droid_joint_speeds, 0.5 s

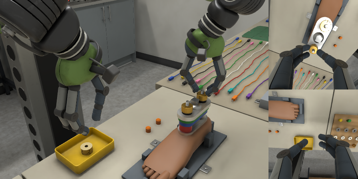R joints 14 14 87 40 -113 79, 528 -265 192, 0 0 -100, 15 -99 0, 28, tips 0 -23 146, 12 22 147, -12 23 146. L joints -16 42 37 21 -110 35, 613 38 163, 5 2 -100, -95 -30 -5, 17, tips 0 18 145, 12 -17 147, -12 -16 147. Torso joints 843. Base. Camera 865 -500 464, -60 65 -47, 75 66 -4

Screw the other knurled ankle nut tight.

[0.00, 0.00, 0.00, 0.00, 0.00, 0.00, 0.78, 0.000, 0.000, 0.000, 0.000, 0.000, 0.000, 0.000, 0.000, 0.000, 0.01, -0.01, 0.02, 0.05, 0.02, 0.10, 0.86, 0.000, 0.000, 0.000, 0.000, 0.000, 0.000, 0.000, 0.000, 0.000, 0.000, 0.000, 0.000, 0.000]
